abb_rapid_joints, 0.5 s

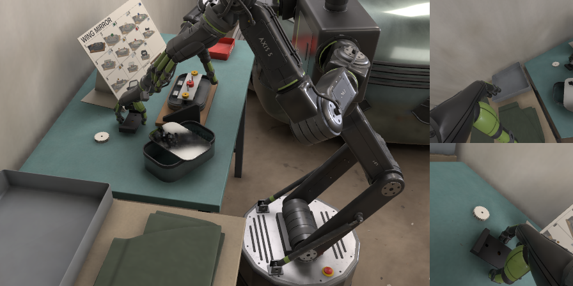R joints 87 9 -118 62 -121 55 -92, 647 -72 840, 1 -1 -100, 97 -25 1, 65, tips 15 7 125, 24 86 126, 6 86 126, -10 40 66, -21 38 58. L joints 103 62 -50 91 79 -109 24, 459 383 1272, 0 0 -100, -100 0 0, 96, tips 15 12 123, 21 -106 124, 4 -106 125, -13 -107 122, -28 -104 102. Torso joints 430. Base. Camera 467 1227 1791, -7 -77 -63, -100 8 1
T_ROB_R: MoveAbsJ [87.0,8.9,-118.2,61.5,-121.2,54.8,-92.0], vmax, fine, tool0;
T_ROB_R: g_MoveTo 64.8;
T_ROB_R: Set_thumb [14.5,6.6,124.5];
T_ROB_R: Set_index [23.7,86.4,125.6];
T_ROB_R: Set_middle [6.3,86.5,125.7];
T_ROB_R: Set_ring [-10.2,40.3,65.6];
T_ROB_R: Set_little [-21.1,38.2,58.4];
T_ROB_L: MoveAbsJ [103.4,61.7,-50.1,91.5,79.0,-108.8,24.1], vmax, fine, tool0;
T_ROB_L: g_MoveTo 96.0;
T_ROB_L: Set_thumb [15.1,12.0,123.1];
T_ROB_L: Set_index [21.1,-105.7,124.2];
T_ROB_L: Set_middle [4.0,-106.2,125.3];
T_ROB_L: Set_ring [-12.5,-106.9,121.5];
T_ROB_L: Set_little [-28.1,-104.4,102.2];
Set_torso [430.3];
Set_base [0.0,0.0,0.0];

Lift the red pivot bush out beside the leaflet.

T_ROB_R: MoveAbsJ [92.3,11.1,-116.3,66.3,-118.0,58.6,-93.9], vmax, fine, tool0;
T_ROB_R: g_MoveTo 66.6;
T_ROB_R: Set_thumb [14.6,6.2,124.5];
T_ROB_R: Set_index [23.7,86.7,125.6];
T_ROB_R: Set_middle [6.3,87.5,125.7];
T_ROB_R: Set_ring [-10.3,40.4,66.0];
T_ROB_R: Set_little [-21.0,38.9,59.2];
